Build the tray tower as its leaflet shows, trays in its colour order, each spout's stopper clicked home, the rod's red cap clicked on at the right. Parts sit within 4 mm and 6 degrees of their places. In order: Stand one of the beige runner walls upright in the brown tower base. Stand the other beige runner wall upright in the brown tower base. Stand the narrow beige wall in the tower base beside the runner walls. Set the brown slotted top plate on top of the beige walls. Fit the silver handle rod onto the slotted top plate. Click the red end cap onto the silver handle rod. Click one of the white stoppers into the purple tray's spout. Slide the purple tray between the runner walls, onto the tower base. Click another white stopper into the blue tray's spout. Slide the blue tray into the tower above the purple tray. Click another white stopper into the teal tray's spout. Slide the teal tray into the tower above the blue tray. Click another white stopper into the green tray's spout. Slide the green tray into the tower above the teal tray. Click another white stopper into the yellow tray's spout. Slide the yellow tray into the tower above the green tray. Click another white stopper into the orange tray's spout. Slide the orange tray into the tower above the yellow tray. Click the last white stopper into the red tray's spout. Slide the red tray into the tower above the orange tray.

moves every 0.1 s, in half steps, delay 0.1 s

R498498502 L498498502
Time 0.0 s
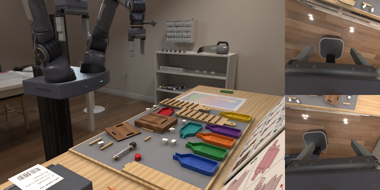C516 R445512452500600500458500409110e386447503 L496535543500600500458500409110e462450609

B503498499
B510493497
B519486493
B529479490
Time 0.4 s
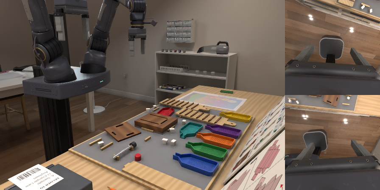C516 R446511450500600500458500409110e386447502 L497535541500600500458500409110e463450607

B537473487
B544468484
B549464482
B553461481
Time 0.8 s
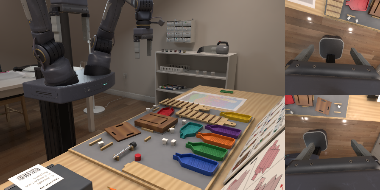C516 R450512430500600500454500411110e392447486 L505535519500600500454500411110e473450589

B554461481
B554460481
B552462481
B548464482
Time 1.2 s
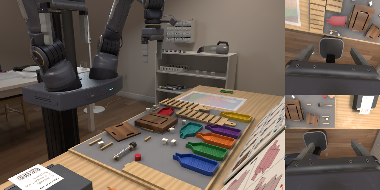C516 R455512402500600500449500414110e400447462 L515535487500600500449500414110e486450559

B543469484
B536474488
B527481491
B519486493
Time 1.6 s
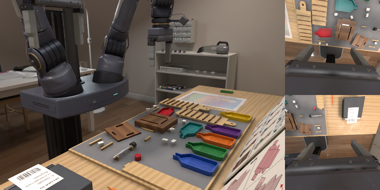C516 R457512380500600500445500416110e405447442 L521535463500600500446500416110e496450535

B509494496
hold
hold
hold
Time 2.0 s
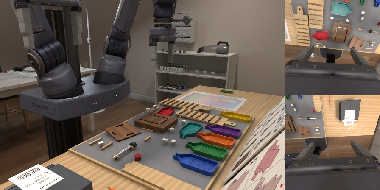C516 R457512377500600500445500417110e406447436 L522535459500600500445500417110e498450529

hold
hold
hold
hold
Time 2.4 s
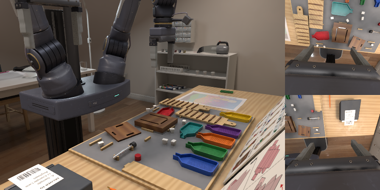C516 R457512376500600500445500417110e406447436 L522535458500600500445500417110e498450529

R533518528500500500483 L508492547503500503460
R566538551 L520484592506502507460
R581546564 L527480615506502509460
R579546563 L525480615506502511460
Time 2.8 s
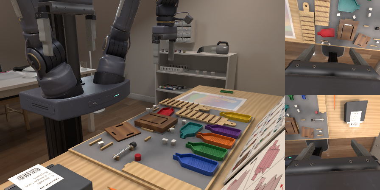C516 R466517383500600500445500417110e408447436 L525533470497600503444500417096e498448535

R581548562500502500500 L522480614506502511460
R578546561 L522480612506502511472
R581546562502500500500 L522480614508502510500
R579546563502500500500 L521482606508502509500
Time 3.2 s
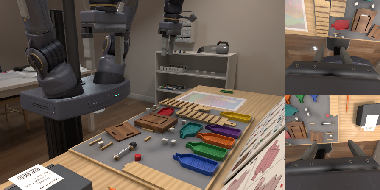C516 R483527396499600500444500417093e417448434 L530529494489599507443499418046e496446551

R578546561 L512488567505502505500
R578546561500500500500 L503494526
R578546559 L498498502
R580548561
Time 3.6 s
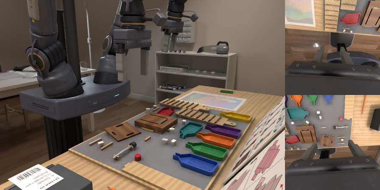C516 R500538408498600501444500417093e430450433 L532527506486599510442500419046e494446559

R578546561500500500500
R578546561
R576546559500502500500
R578548561
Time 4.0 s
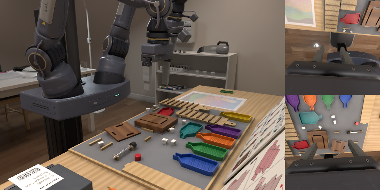C516 R517548421498600501444499417093e446455434 L532527506486598510442500418046e494446559

R578546561502500500500
R576544559502500500500
R578546559
R578546559
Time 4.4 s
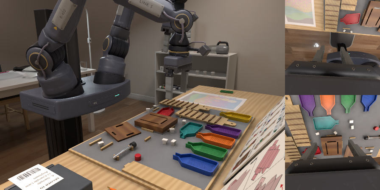C516 R534558434497600502443500418093e463464439 L532527506486599510442500418046e494446559

R576546559
R576546559
R578548559500502500500
R578546557
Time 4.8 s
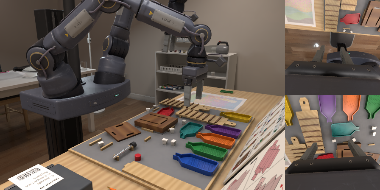C516 R551568447497600502443500418093e478477446 L532527506486599510442500418046e494446559

R576546557
R573542556502500500500
R546528535
R517510513
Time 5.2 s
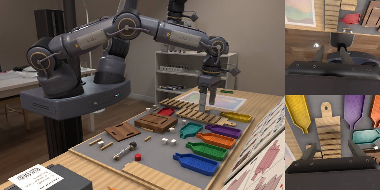C516 R566578458495600503442499418093e491499456 L532527506486599510442500418046e494446559

hold
hold
hold
hold
R496496499
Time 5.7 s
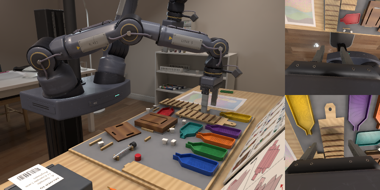C516 R567578459496600503442500419093e493503458 L532527506486598510442500418046e494446559

hold
R496496499 L496498499
hold
hold
hold
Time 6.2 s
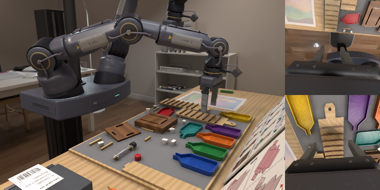C516 R567578459496600503442500419093e492502457 L532527506486598510442500418046e494446559

R496530501
R496560499500500498500
R494562499 L498498500
R496536499
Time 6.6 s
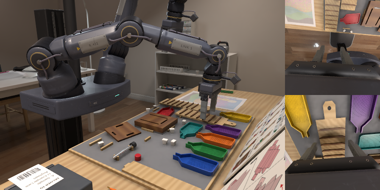C516 R567586459497600502442500418093e493505457 L532527506486598510442500418046e494446559

R496516501
hold
hold
R498498498500500500460
R498498498500500500460
